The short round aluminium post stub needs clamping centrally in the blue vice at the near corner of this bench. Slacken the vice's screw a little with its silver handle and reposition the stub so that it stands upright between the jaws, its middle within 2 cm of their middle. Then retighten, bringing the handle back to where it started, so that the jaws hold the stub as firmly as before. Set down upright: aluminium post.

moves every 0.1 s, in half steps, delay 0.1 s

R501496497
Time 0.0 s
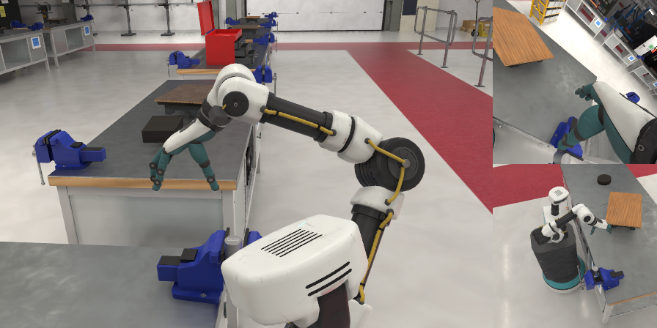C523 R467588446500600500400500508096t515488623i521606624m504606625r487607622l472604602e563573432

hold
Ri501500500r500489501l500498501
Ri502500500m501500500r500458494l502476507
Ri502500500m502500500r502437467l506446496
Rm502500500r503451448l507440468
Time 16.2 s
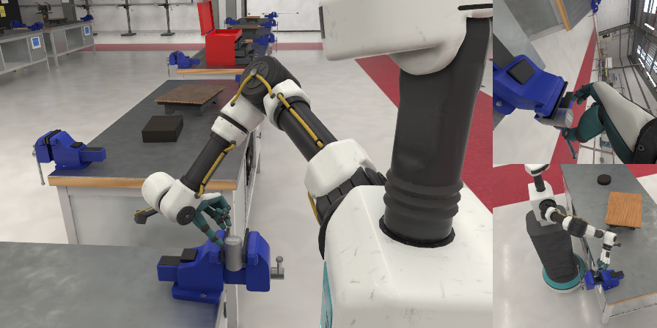C523 R481638482558582497512494599060t515509625i524584626m506584625r490540566l479539560e510542461

hold
hold
R510508498498500501500
R518522496
R523530496
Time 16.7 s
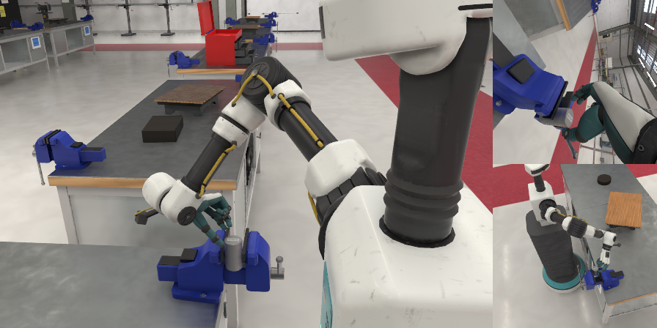C523 R482639482558582497512495599060t515509625i524584626m506584625r490540566l479539560e511543462

R523528496500502500500
R520524495
R517520494
hold
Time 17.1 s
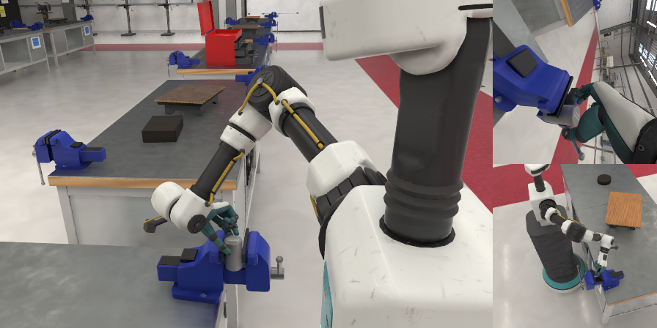C523 R486645482557582496513496599060t515509625i524584626m506584625r490540566l479539560e514548464

hold
hold
Rt500504500i500496500m500495500
hold
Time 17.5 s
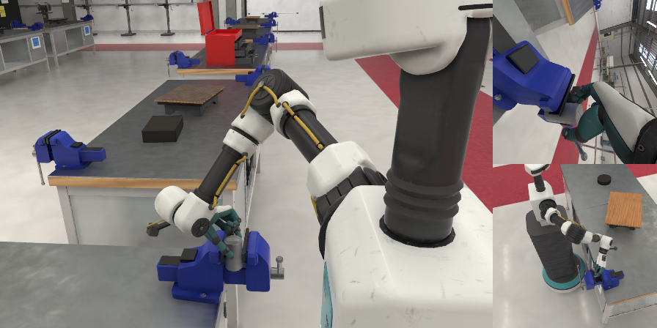C523 R487646481557582496513496599060t515509625i524584626m506584625r490540566l479539560e514549465

Rt500504500i500496500m500495500
R501498497t500504500i500495500m500495500
Rt500504500i500495500m500495500
Rt500504500i500494500m500495500
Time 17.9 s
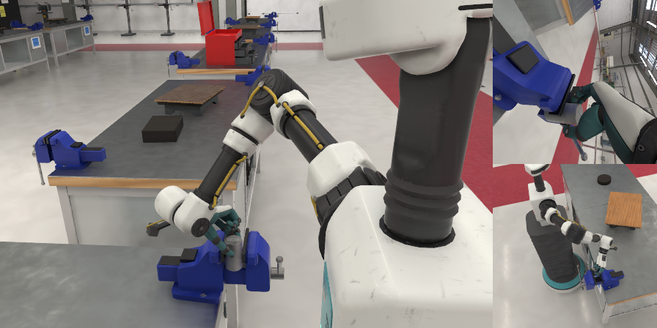C523 R487647481557582496513496599048t515514625i524577626m506577625r490540566l479539560e514549465

Rt500504500i500494500m500495500
Rt500505500i500497500m500495500
Rt500500499m500499500
Rt500513497i499492498m500495498r500500499l500500499
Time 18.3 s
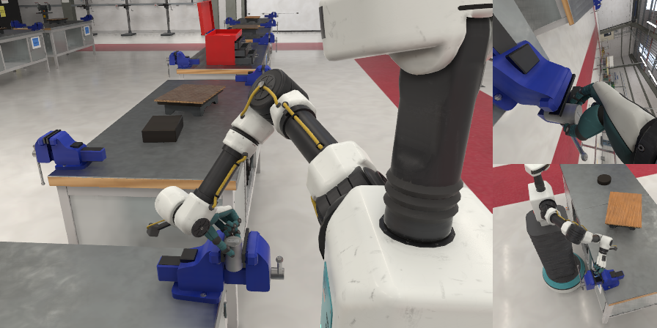C523 R487647481557582496513496599041t515517625i524573626m506573626r490540566l479539560e514549465

Rt502526494i499486497m500489496r500500497l500500497
Rt503535490i498482495m500485494
R500494500i498482495r500500497l501500497
R500494511t503534489i498480494m499484494r500500497l501501497
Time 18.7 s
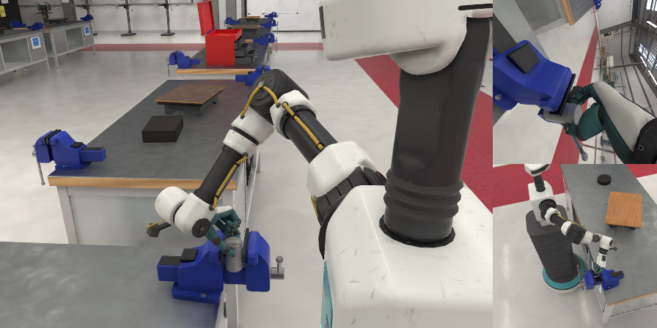C523 R488647481557582496513496599037t516520624i524572626m507572625r491540563l479539557e514549465

R501494522i498480495
R501494532t503535489i498482495m499485495r500500497l500500498
R501492537m500487495l500500498
R503492540i497485496r499501497l500500498
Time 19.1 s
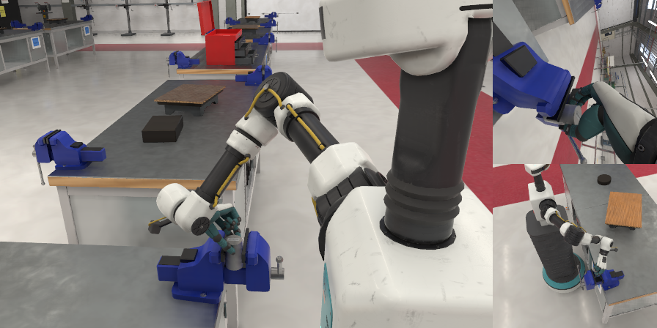C523 R488647485557582495514496599037t515517625i525569625m506569625r491540560l479539554e517551466

R502492539
R501492532l500501498
R502492523
R501492513r500501499l500501499
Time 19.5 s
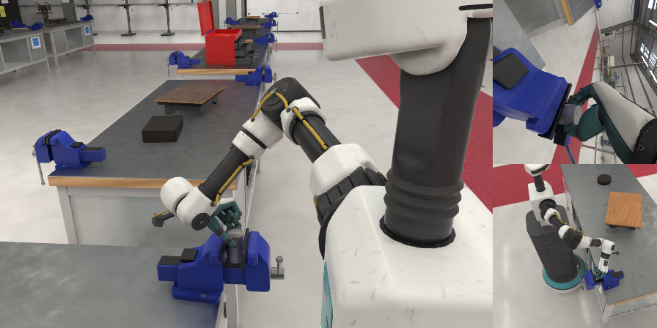C523 R488646492557582495514497599037t515517625i524570625m506569625r490541557l479540552e521554468

hold
hold
Ri498484495r500502499l500501500
Rt504537488
R501496497500500500500
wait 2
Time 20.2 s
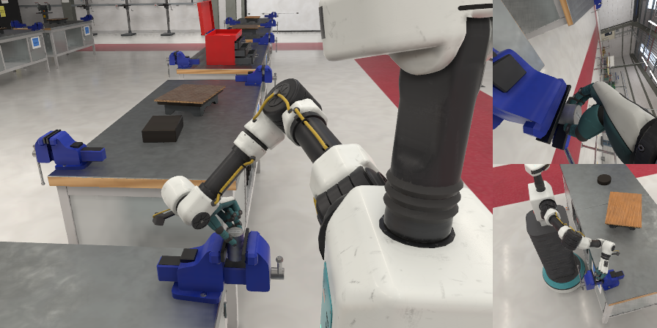C523 R488646492557582495514497599037t516518624i524571625m506570625r490543556l478542551e522555468

hold
R501496497
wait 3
Rt501526494i499487497m499490497
Rt500508499i500496499m500497499
Rt500499500i500501500m500501500
Rt500497500i499503500m500503500
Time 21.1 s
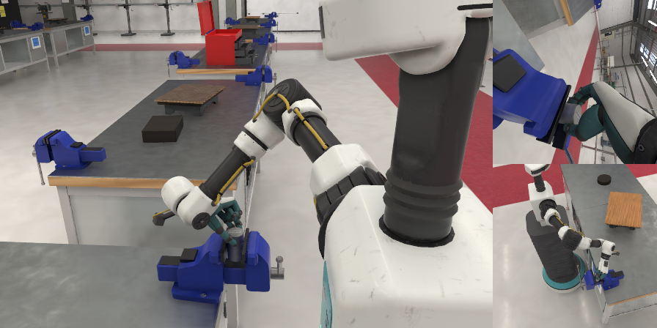C523 R488647492557582495514496599039t516518624i524572626m506571625r490543556l478542551e522555468

Rt500495500i499505500m500505500
Rt499496500i499507500m500507500r500499502l500500503
Rt499498500i500504500m500505500r500498506l501498505
Rt499501500r500499504l500499503
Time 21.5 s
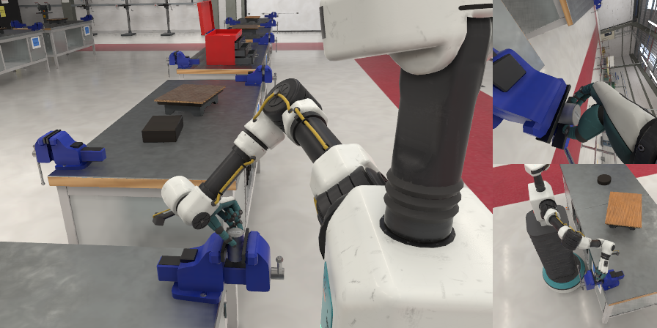C523 R489646492557582495514496599050t516513625i523579626m506578625r490542557l478542553e522555468

R497494499t500499500i500502500m500503500r500497504l501498504
R485476500503500501500t500499500i500502500r500498504
R478458499t500506500i500495500m500495500r500499505l501499504
R486452489506504499500t500506500i500495500m500495500
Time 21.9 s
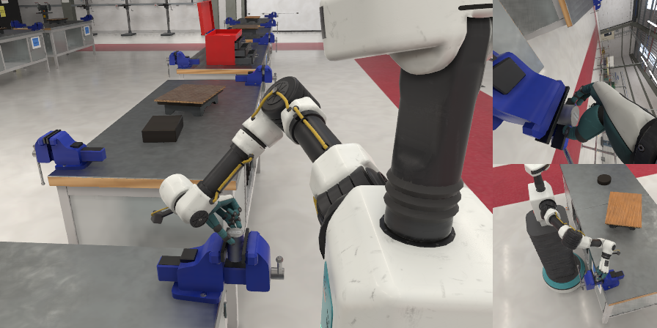C523 R487644493557582496513495599053t515513625i523581626m506581625r490539563l479539558e521554468

R505460472509510496500i500495500m500495500r500501502
R532468453517518494500t500504500i500495500m500495500
R549472438521522493500t500504500
R559476432523524492500m500498500
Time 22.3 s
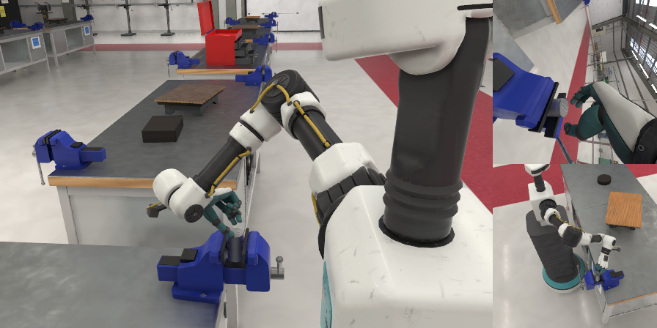C523 R489637487559581498521487597039t515519625i524573626m506573625r490540566l479539560e520550467

R559478432523526492500t501514497i499493498m500494498r500500498l500500498
R550484440523526492500t500506499i500496499m500497499r500500499l500500499
R545494445523526492500t499498500i500501500m500501500r500500501l500500501
R550510440521524493500i501504501m500503501r500500501l500500501
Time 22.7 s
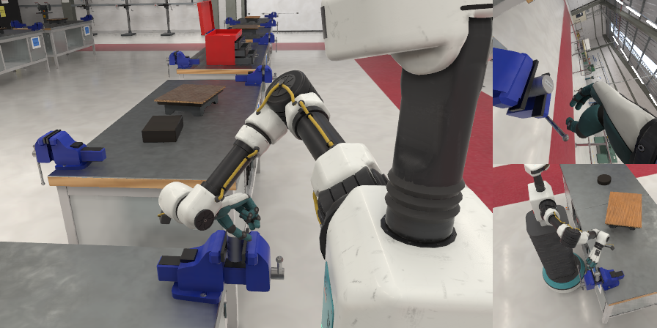C523 R500633475562579501536471589024t516529623i523567624m506569624r490540565l479539559e522551467

R553522437517520494500
R545528445513516494500
R531524462509512496500
R514514478
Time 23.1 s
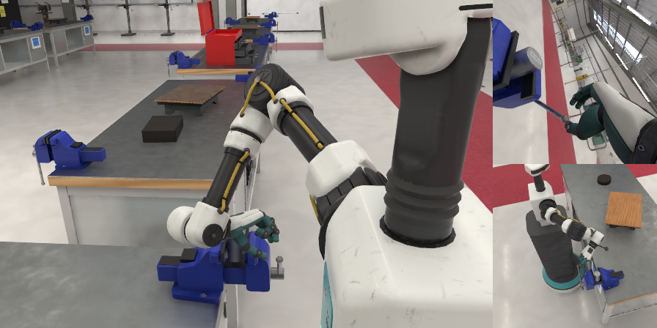C523 R510638464565576502545459579033t515523624i524571625m506571625r490540566l479539560e512546463

hold
R501500497
hold
hold
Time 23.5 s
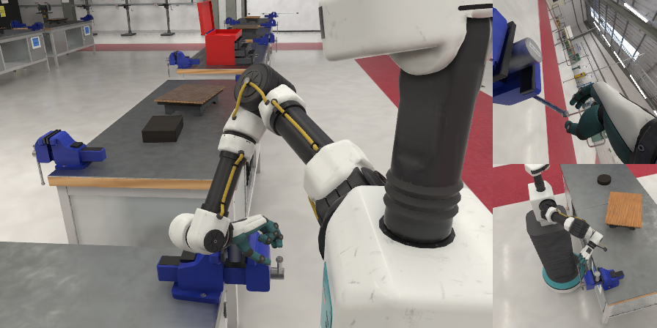C523 R511639463565576501547458578033t515523624i524571625m506571625r490540566l479539560e508545461

R503506501502500499500
R510520508
R515532515
R518534516t500501500i500499500m500499500
